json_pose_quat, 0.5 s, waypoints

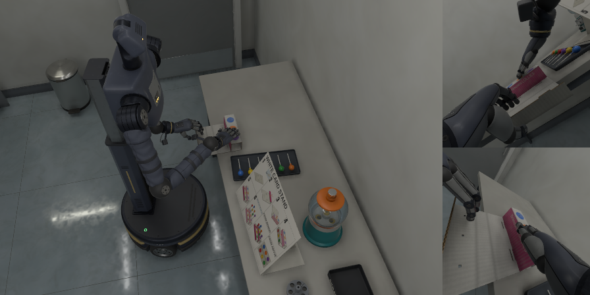R 399 11 792, 9 16 -98, 42 89 18, 27, tips 55 104 74, 26 140 100, 1 152 103, -18 145 97, -40 122 85. L 254 80 794, 54 14 -83, -81 -20 -56, 46, tips 15 -16 124, 21 -77 125, 4 -77 125, -13 -78 122, -27 -79 110. Base. Camera 540 -1342 2453, -7 63 -78, 100 4 -6
{"right": {"position": [0.399, 0.011, 0.792], "rotation": [0.025, 0.221, 0.971, 0.089], "gripper": 0.027, "thumb": [0.055, 0.104, 0.074], "index": [0.026, 0.140, 0.100], "middle": [0.001, 0.152, 0.103], "ring": [-0.018, 0.145, 0.097], "little": [-0.040, 0.122, 0.085]}, "left": {"position": [0.254, 0.080, 0.794], "rotation": [0.230, -0.754, 0.589, -0.177], "gripper": 0.046, "thumb": [0.015, -0.016, 0.124], "index": [0.021, -0.077, 0.125], "middle": [0.004, -0.077, 0.125], "ring": [-0.013, -0.078, 0.122], "little": [-0.027, -0.079, 0.110]}, "base": [0.000, 0.000, 0.000]}

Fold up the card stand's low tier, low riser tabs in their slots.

{"right": {"position": [0.392, 0.009, 0.777], "rotation": [0.011, 0.213, 0.976, 0.051], "gripper": 0.015, "index": [0.030, 0.142, 0.098], "middle": [0.011, 0.136, 0.117], "ring": [-0.018, 0.144, 0.098], "little": [-0.040, 0.123, 0.085]}, "left": {"position": [0.264, 0.083, 0.772], "rotation": [0.164, -0.770, 0.603, -0.127], "middle": [0.004, -0.076, 0.125], "little": [-0.027, -0.080, 0.110]}}
